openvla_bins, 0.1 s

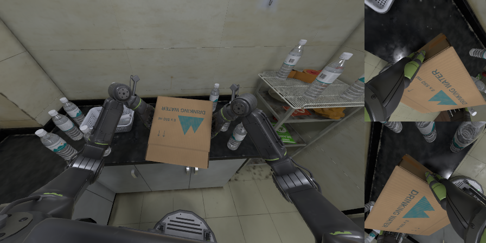R 83 -2 582, -88 9 47, 46 47 76, 30, tips 55 104 74, 27 144 96, 5 154 101, -17 146 97, -40 123 85. L -89 -25 598, 91 29 29, 38 -37 -85, 30, tips 55 -104 74, 27 -144 97, 5 -154 101, -17 -145 97, -40 -123 85. Base. Head 7 46. Camera 1435, 0 -69 -73

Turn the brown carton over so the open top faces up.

129 132 139 110 125 128 39 128 128 129 128 128 128 128 127 129 128 128 128 128 128 128 129 132 137 111 126 130 41 128 128 128 128 128 128 128 128 128 128 128 128 128 128 128 128 128 128 128 128
